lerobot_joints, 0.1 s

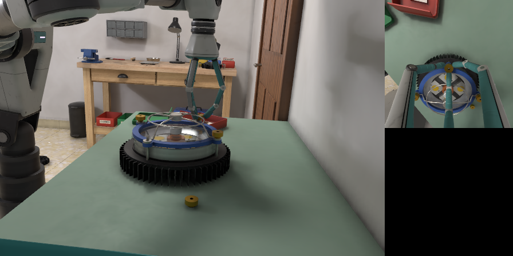R joints 112 38 -91 108 103 -94 126, 586 -112 99, 0 0 -100, 58 -82 0, 23, tips 0 -18 199, 16 8 200, -15 9 199. Torso joints 252. Base. Camera 612 -910 294, -5 96 -28, 100 7 4
{"j1.pos": 111.7, "j2.pos": 37.6, "j3.pos": -90.7, "j4.pos": 108.1, "j5.pos": 103.0, "j6.pos": -94.1, "j7.pos": 125.5, "grip.pos": 13, "thumb_x.pos": 0.0, "thumb_y.pos": -18.0, "thumb_z.pos": 198.7, "index_x.pos": 16.0, "index_y.pos": 8.4, "index_z.pos": 199.5, "middle_x.pos": -14.5, "middle_y.pos": 8.8, "middle_z.pos": 198.9, "t1.pos": 252.3, "forward.pos": 0.0, "left.pos": 0.0, "turn_left.pos": 0.0}

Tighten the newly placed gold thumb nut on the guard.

{"j1.pos": 112.0, "j2.pos": 37.7, "j3.pos": -90.4, "j4.pos": 108.0, "j5.pos": 103.5, "j6.pos": -94.5, "j7.pos": 125.0, "grip.pos": 14, "thumb_x.pos": 0.0, "thumb_y.pos": -17.0, "thumb_z.pos": 197.6, "index_x.pos": 16.0, "index_y.pos": 8.6, "index_z.pos": 199.5, "middle_x.pos": -17.4, "middle_y.pos": 9.7, "middle_z.pos": 199.0, "t1.pos": 252.3, "forward.pos": 0.1, "left.pos": 0.0, "turn_left.pos": 0.0}
